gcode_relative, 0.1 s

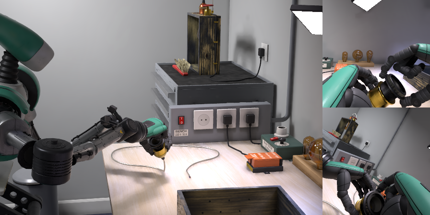R 559 -36 922, 32 52 -79, 65 49 58, 31, tips 15 15 124, 15 77 125, 7 44 63, -10 41 57, -22 41 52. L 573 -9 891, 27 -78 -57, -92 -4 -39, 40, tips 15 -19 125, 21 -73 125, 4 -75 125, -12 -68 122, -28 -70 109. Camera 308 -1719 1455, 15 96 -24, 99 -16 0

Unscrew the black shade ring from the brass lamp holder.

T1 G91 G1 X0.4 Y0.8 Z-0.8 A-0.9 B-1.0 C1.8 S16.3
T2 G91 G1 X0.0 Y0.0 Z0.0 A0.0 B0.0 C0.0 S25.0
